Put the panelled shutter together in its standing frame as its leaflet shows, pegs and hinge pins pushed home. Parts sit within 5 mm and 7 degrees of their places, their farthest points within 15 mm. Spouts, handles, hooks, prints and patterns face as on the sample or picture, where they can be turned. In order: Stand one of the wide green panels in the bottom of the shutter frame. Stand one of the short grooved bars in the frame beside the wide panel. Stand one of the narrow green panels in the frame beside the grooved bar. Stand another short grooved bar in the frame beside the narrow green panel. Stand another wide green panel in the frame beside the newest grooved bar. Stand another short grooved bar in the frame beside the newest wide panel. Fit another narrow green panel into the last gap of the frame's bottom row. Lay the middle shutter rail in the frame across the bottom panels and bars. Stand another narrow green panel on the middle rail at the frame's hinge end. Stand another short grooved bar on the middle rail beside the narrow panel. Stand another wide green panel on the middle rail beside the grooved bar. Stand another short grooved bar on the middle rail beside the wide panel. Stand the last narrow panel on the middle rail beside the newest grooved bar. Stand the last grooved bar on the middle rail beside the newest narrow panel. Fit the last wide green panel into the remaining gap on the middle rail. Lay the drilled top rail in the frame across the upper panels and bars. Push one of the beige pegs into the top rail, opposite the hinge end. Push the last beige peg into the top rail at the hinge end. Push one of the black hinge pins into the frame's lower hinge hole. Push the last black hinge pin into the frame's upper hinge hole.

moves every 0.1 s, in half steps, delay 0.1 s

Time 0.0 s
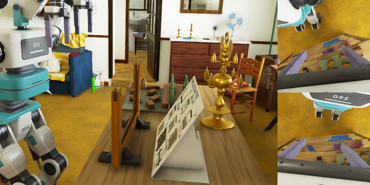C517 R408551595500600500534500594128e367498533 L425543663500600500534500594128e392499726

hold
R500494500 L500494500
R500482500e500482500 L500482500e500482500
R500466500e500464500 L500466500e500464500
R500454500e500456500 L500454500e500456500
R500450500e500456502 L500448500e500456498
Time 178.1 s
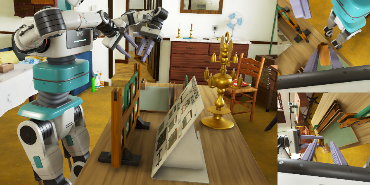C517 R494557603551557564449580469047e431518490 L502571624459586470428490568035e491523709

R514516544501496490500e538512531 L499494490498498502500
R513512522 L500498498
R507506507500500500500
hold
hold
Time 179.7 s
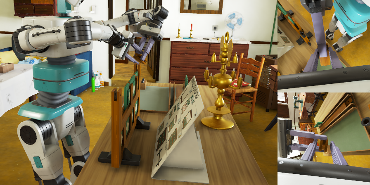C517 R503569623553553567458584467047e449526505 L502569621458585467426490567035e492522708

R500498500500500498460
R500500500500500498460
R500500500500500500460
R500500500500500500460
R500500500500500500475
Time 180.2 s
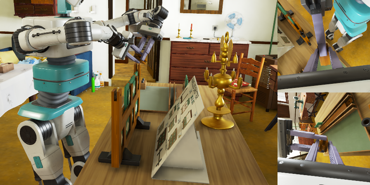C517 R503569623553552567459585467025e449527505 L501569621458585467426490567035e492522708

hold
L500500500500500500517
hold
hold
hold
L502498500
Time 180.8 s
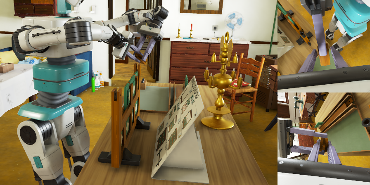C517 R503569623553552567459585467024e449527505 L501569621458585467426490567052e492522708

L507484505
R500498500500500502500 L515470512
R498486498497504506500 L522460519502500498500
R498470498495508509500 L531462524504498499500
R501446496492516515500e495430526 L542484534509496495500
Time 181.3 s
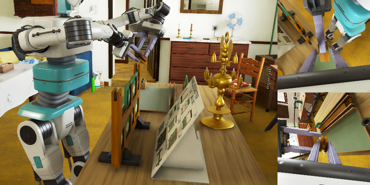C517 R503567622553554566457584467024e449525505 L505564624459585467426490566052e492521707

R503428496491520521500e491414537 L552512545517492490484
R501420496489522525500 L565534557524488487500
R497418492488522527500 L576548565528486484500e501494496
R495424479488524527500 L580552567529484482500e503494494
R493432463489524525500 L580550569529484482500e505498493
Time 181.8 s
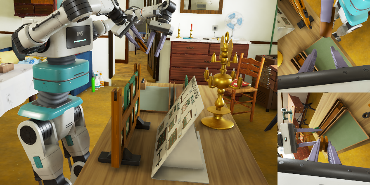C517 R503548621551570550435570469024e446505515 L520568637469593479419486557050e492519706

R490446438489522525500 L578550569531486482500
R487464416489520525500 L578550569531486482500
R487482397491518521500 L580548567531484482500
R488496391494516517500 L580548569531484480500
R487502389492514515500 L578548569531486480500
